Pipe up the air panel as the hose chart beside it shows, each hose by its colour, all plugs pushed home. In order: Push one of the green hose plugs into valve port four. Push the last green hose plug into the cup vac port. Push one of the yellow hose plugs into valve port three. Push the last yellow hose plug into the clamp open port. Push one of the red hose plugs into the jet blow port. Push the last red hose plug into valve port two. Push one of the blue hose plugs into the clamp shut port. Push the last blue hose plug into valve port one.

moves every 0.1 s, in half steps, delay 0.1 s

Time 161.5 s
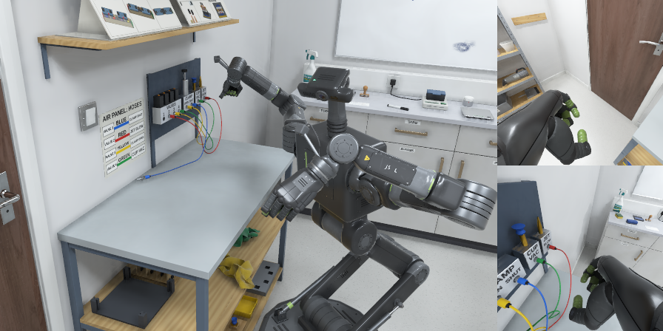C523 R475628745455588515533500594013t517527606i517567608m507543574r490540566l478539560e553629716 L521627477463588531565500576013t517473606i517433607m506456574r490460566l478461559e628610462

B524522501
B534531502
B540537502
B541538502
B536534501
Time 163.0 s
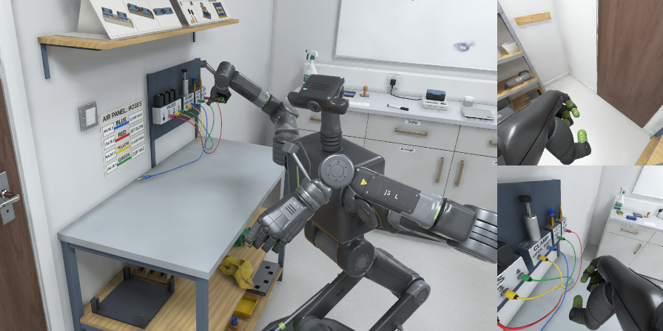C523 R463628713455588515532500595013t517527606i517567608m507544574r490540566l478539560e542629685 L511628445463588531564500577013t517473606i517433607m506456574r490460566l478461559e619610432

R479502484500494500500t500499500e500484498
R456508464500486500500e501464496
R425518439502476500500e493450494
R404532424501468502500e476464496
R393546417501464504500
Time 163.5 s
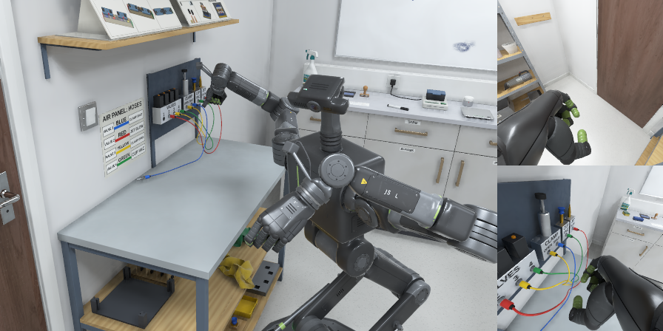C523 R454630706453588511522500598014t517526606i517567608m507544574r490540566l478539560e540622684 L511627445463588531564500577013t517473606i517433607m506456574r490460566l478461559e619610432

R393556417499462504500
R395564419499462504500
R398570422500462502500
R402576423501462504500
R407582427501462504500
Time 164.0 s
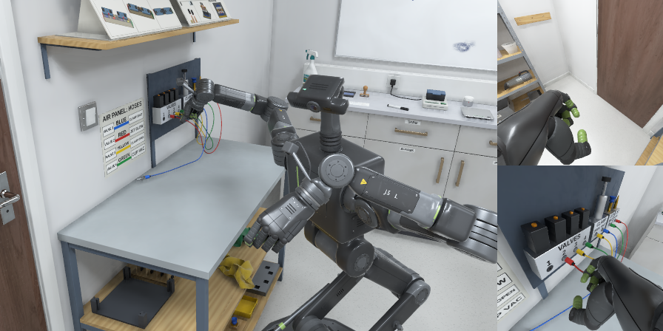C523 R429645686451587496492500600014t517526606i517567608m507543574r490540566l478539560e527625684 L511627445463588531564500577013t517473606i517433607m506456574r490460566l478461559e619610432

R411588430499462504500
R414596434500462502500
R418602440499462504500
R425610446499464504500
R439614455499468504500
